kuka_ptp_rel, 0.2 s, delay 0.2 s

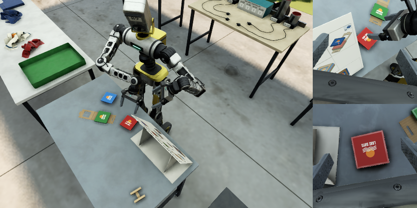R joints 73 -13 -93 86 -141 92 92, 409 164 169, 56 7 -83, 12 -99 0, 110. L joints 0 60 43 117 -73 98 -27, 353 354 372, 46 -60 -65, -79 -62 2, 110. Torso joints 479. Base. Camera 902 823 1256, -47 -39 -79, -63 78 0

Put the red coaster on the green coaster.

R: PTP_REL {A1 -0.03, A2 -0.01, A3 0.00, A4 0.06, A5 -0.05, A6 0.06, A7 0.05}
L: PTP_REL {A1 -0.07, A2 -0.10, A3 0.13, A4 0.09, A5 -0.01, A6 0.07, A7 0.01}
SET_torso({t1 -18.6})
